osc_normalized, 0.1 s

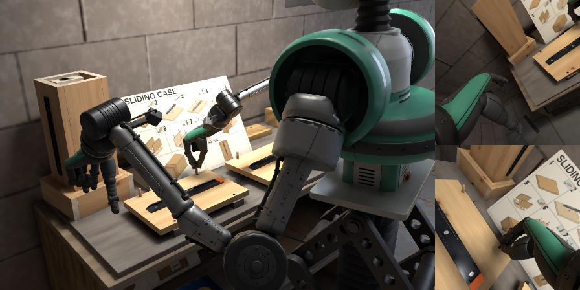R 501 -35 914, -1 0 -100, 98 18 -1, 0, tips 15 40 124, 24 52 126, 6 51 125, -10 41 61, -21 40 55. L 397 401 1041, 0 0 -100, -97 26 0, 96, tips 15 12 123, 24 -105 124, 7 -106 126, -10 -40 66, -21 -39 59. Base. Camera -230 867 1454, 54 -75 -38, -82 -58 -3

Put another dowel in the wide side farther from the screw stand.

[0.002, 0.000, -0.011, 0.000, 0.000, 0.000, 1.00, 0.000, 0.000, 0.000, 0.000, 0.000, 0.000, 0.000, 0.000, 0.000, 0.000, 0.000, 0.000, 0.000, 0.000, 0.000, 0.000, 0.000, 0.000, 0.000, 0.000, 0.000, -1.00, 0.000, 0.000, 0.000, 0.000, 0.000, 0.000, 0.000, 0.000, 0.000, 0.000, 0.000, 0.000, 0.000, 0.000, 0.000, 0.000, 0.000, 0.000]
